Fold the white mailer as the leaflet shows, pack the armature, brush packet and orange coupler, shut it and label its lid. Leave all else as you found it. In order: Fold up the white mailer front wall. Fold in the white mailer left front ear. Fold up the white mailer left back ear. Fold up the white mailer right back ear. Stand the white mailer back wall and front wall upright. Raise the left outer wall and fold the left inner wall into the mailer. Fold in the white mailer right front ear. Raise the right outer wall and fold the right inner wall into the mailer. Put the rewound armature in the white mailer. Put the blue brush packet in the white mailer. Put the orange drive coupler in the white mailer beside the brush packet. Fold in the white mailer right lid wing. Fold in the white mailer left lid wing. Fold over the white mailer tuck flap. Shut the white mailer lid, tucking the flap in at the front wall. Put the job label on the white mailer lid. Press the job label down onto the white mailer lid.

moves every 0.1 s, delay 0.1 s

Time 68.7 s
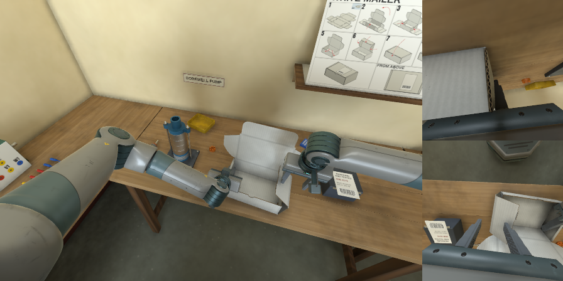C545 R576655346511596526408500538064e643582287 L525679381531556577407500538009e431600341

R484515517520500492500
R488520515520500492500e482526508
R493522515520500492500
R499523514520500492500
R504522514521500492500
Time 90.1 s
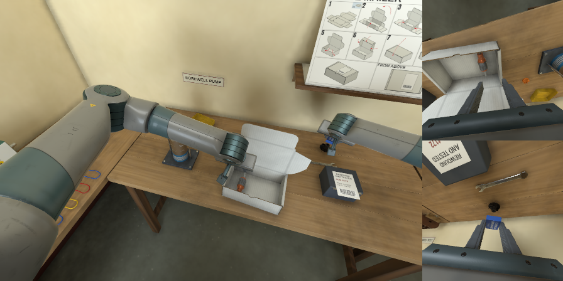C545 R639652398544573553424500565039e641578288 L524655366517589543408500538055e432571348

R479498433499494500500e527496457 L432493518489500505500
R471501434500494500500e521497463 L437493524490500505500
R468502435500494500500 L446493533490500505500
R467503434500494500500 L467494545490499504500
R467502435499494500500 L489495555490499504500
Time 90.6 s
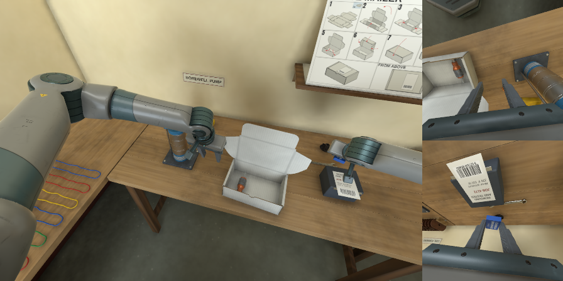C545 R632650371540573556418500558039e654575269 L499652376511595529408499539055e411562345

R468502435499494500500e511501471 L507497561490500504500e542499512
R468503435499494500500e510501473 L516502561490500504500e558506513
R467503435500494500500e508502475 L516518551490500504500e562517511
R464502437500494500500 L513535540491500504500
R456502451500494500500 L509547535494500503500
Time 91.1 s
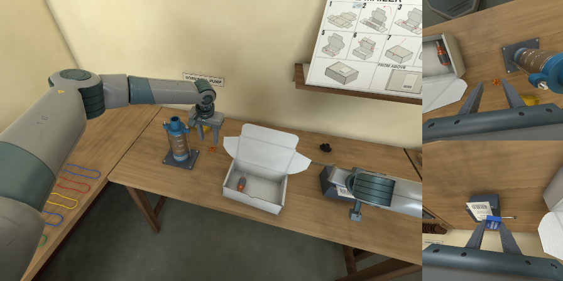C545 R619652345535573559414500550039e659576256 L499653400506599513408500538055e425563348

R447502468499494500500 L507549535
R440503494499494500500e479524541 L504537527
R438504515499494500500e471524555 L501522515
R438503530500494500500e465522561
R438503535500495500500e461521561
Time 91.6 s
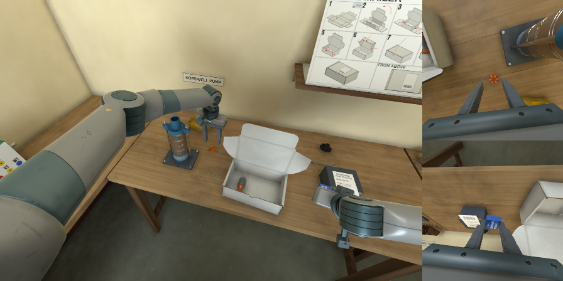C545 R598653335529573562410500543039e654584263 L502669413503600507408501538055e445576347

R439502537500496500500e456519560
R439502537e452517559
R439502537e448517556
R440505536e446517551
R449520530e452521537
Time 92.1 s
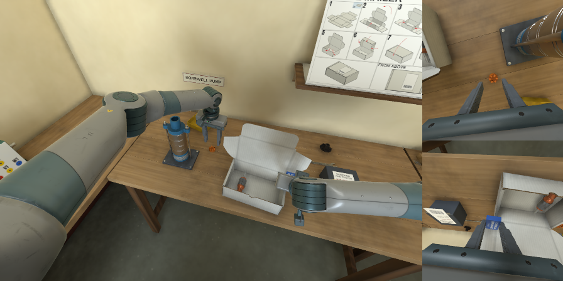C546 R573655350526573563408500538039e636592288 L503669413503600508408500538055e445576347

R462536523e460525523
R477544512e474526508
R490543505e485523499
R497540500e492520494
R500537499e494518493
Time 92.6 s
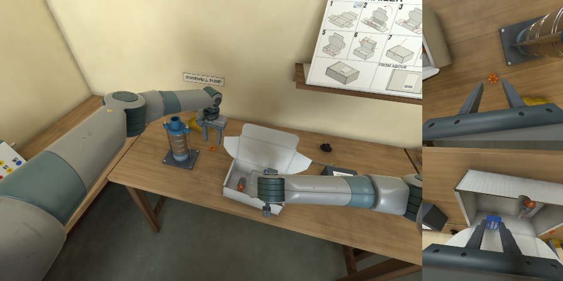C546 R559668360527573563408501538039e621601298 L503670412503600508408500538055e445576347

R500529498e495514494
R500518499e497509496
R499510499e498505498
R499507499e498503500
hold
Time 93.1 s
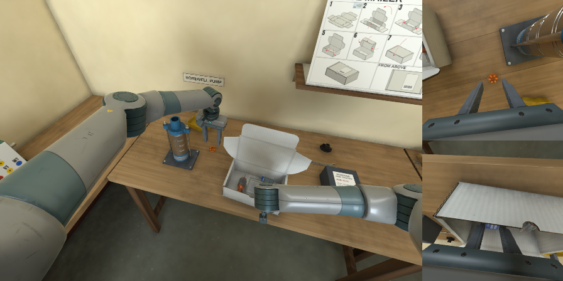C546 R559679360526573563408501538039e619607296 L503670413503600508408500538055e445576347

R500502499
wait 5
R500500500
hold
hold
hold
L500510500500500500497
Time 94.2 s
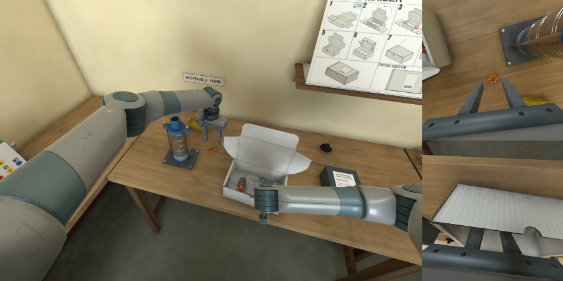C546 R559681360526573563407500538039e619607296 L503669413503600508408500538055e445576347

L500521501
L500531501
L500532501
L500527500
L500519500
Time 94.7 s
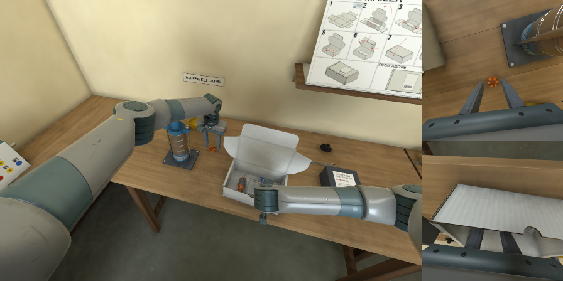C546 R559681360526573563407500538039e619607296 L503679413503600507408500538052e450582345

L499511499
hold
hold
hold
hold
L499499499500500500495
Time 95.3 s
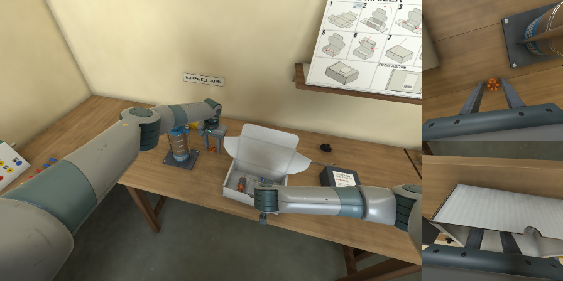C546 R559681360526573563407500538039e619607296 L503684414503600508408500538052e453586344

hold
L500498498500500500495
L500498498
L500498498500500500495
hold
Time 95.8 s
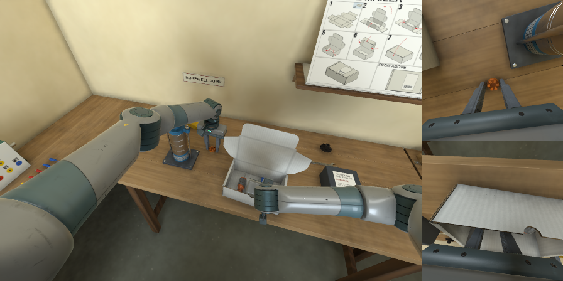C546 R559681360526573563407500538039e619607296 L503684414503600508408500538042e453586344

L499499498500500500495
hold
L499499498501500500495
hold
hold
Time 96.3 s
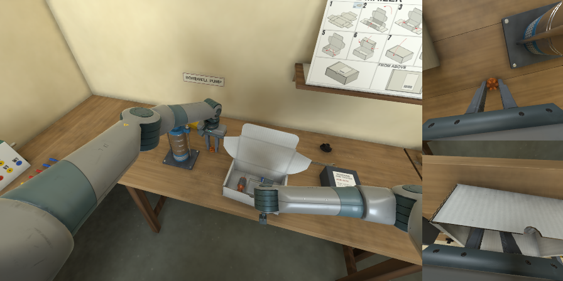C546 R559681360526573563407500538039e619607296 L503683414503600508408500538033e453586344

hold
hold
R500499499500500500517 L499477498e494485505
R500496499 L499455495e482470510
R498478495 L497436489e469457513
R496457491500499500500 L495433479e463456510
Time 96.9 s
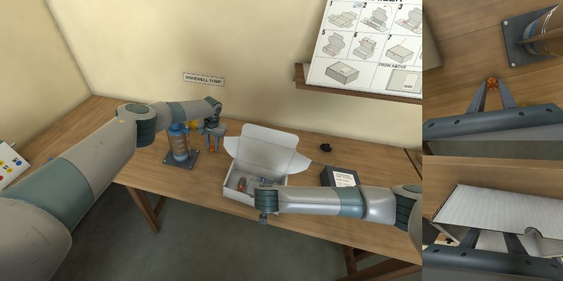C546 R559681360526573563407500538056e619607295 L503678413503600509408499538033e449582345

R494441487498495500500 L493436471e461458507
R497438485495490500500 L492441465e460462503
R508445482493486501500 L488457455e458471500
R523456477492484501500 L484474445e454479496
R538470473491483501500 L481490437e455487494
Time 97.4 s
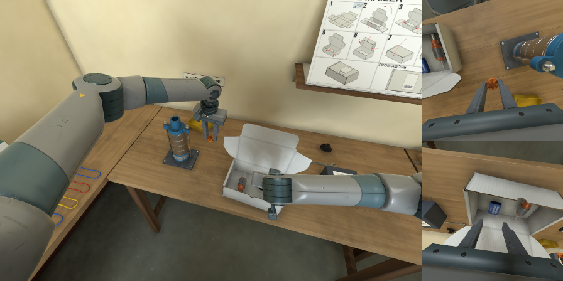C546 R558660355520576562404501529056e626595297 L500653403503600509408499538033e431564348

R548481471491482501500 L483498433e461493493
R554489470491482501500 L497502435e477499495
R556492470491482501500 L516504439e500502500
R558494474491482501500 L537505450498500500500e525506505
R558494483491482502500 L551504460e543505508
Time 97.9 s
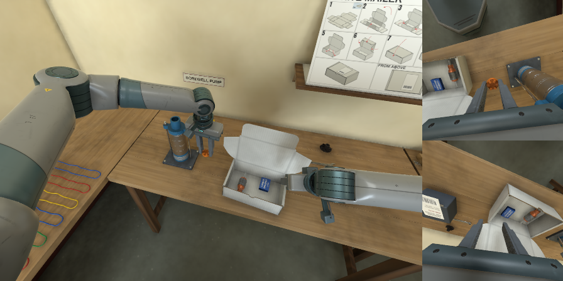C545 R577652344504583555400502504056e651578275 L497652378503600509408499538033e417560347

R555495503491483502500 L560504468
R549496522491483502500 L563504471
R541497539491483501500 L563504472
R534497546492483501500 L562504473
R522497535495488500500 L562503473e561507498
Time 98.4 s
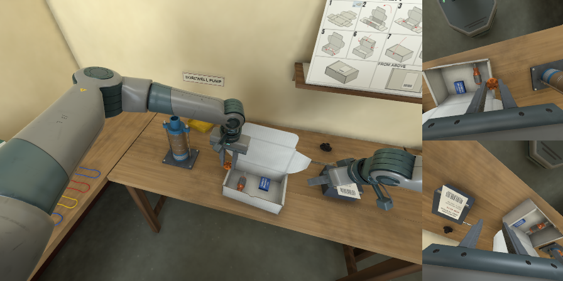C545 R599650346489590543402498479056e660565257 L520653364502600508408499538033e436562349

R511497519498493500500e495493514 L562504472
Re498498505 L562505471
L559510472
L546526478
L530542486
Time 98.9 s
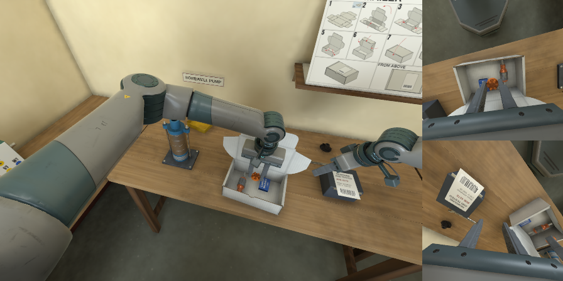C545 R605651355484592537405497468056e659563261 L545657352502600508408499538033e462566347

L514549493
L505545497
L500539499
L499535498
L499526499
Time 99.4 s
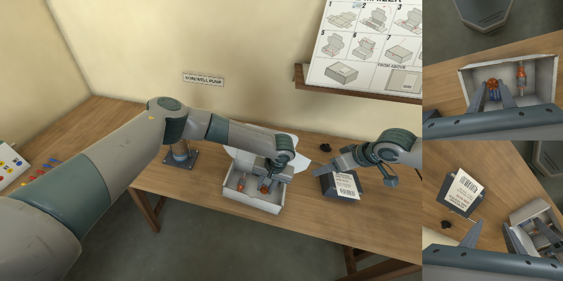C546 R604651355485592537405497469056e659564261 L553674348503600507408500538033e471579342

L499517499
L499510500
L499507499e504503498
L499504499
hold
